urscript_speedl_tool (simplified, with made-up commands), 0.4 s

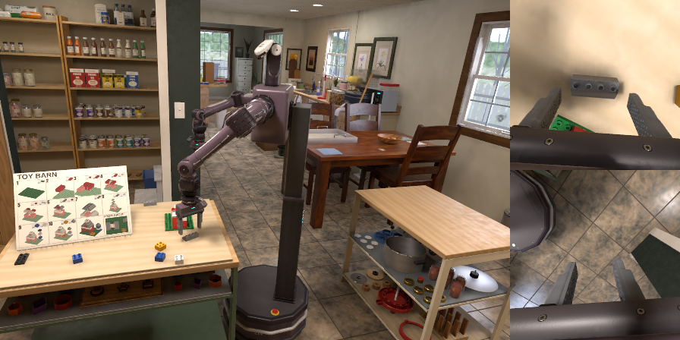R -312 666 2022, 0 100 0, -88 0 47, 44. L -238 731 1282, 0 100 0, -74 0 -67, 81. Base. Camera 789, 2 33 94, 100 -5 0

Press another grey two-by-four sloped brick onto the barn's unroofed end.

right: speedl(in_tool([0.000, 0.000, 0.000, 0.00, 0.00, 0.00]), a=5)
right: rq_move(154)
left: speedl(in_tool([0.001, -0.002, 0.023, 0.00, 0.00, 0.00]), a=5)
left: rq_move(66)
set_base([0.000, 0.000, 0.000])
